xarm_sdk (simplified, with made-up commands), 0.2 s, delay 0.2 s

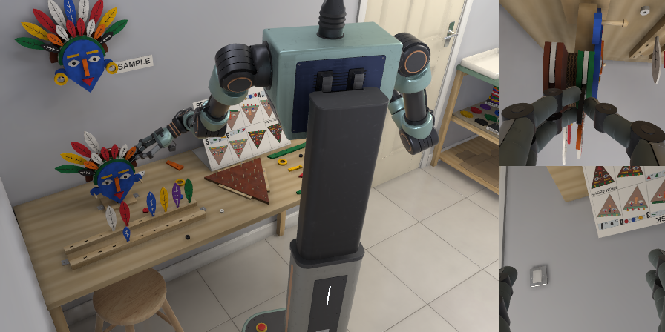R 527 -239 1225, 77 19 -60, -15 98 12, 126, tips 0 -75 146, 12 74 147, -12 74 147. L 482 535 975, -23 87 -43, -96 -27 -3, 1, tips 0 9 145, 12 -9 147, -12 -9 147. Base. Camera -1028 451 1979, 79 -18 -58, -22 -98 1
right.set_servo_cartesian([526.7, -239.0, 1224.8, 168.9, 52.0, 180.0])
right.set_gripper_position(850)
right.move_thumb(0.0, -74.9, 145.6)
right.move_index(11.5, 73.7, 146.7)
right.move_middle(-11.5, 73.7, 146.7)
left.set_servo_cartesian([481.9, 535.1, 975.3, -175.4, 64.5, -70.2])
left.set_gripper_position(7)
left.move_thumb(0.0, 9.2, 145.2)
left.move_index(11.5, -8.8, 146.7)
left.move_middle(-11.5, -9.2, 146.7)
base.move(0.0, 0.0, 0.0)

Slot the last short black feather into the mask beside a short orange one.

right.set_servo_cartesian([526.7, -238.3, 1225.1, 169.0, 52.0, 180.0])
right.move_index(11.5, 73.6, 146.8)
right.move_middle(-11.5, 73.6, 146.8)
left.set_servo_cartesian([485.4, 521.1, 984.0, -176.1, 63.8, -70.3])
left.set_gripper_position(148)
left.move_thumb(0.0, 20.9, 145.1)
left.move_index(11.5, -19.2, 146.6)
left.move_middle(-11.5, -19.1, 146.6)
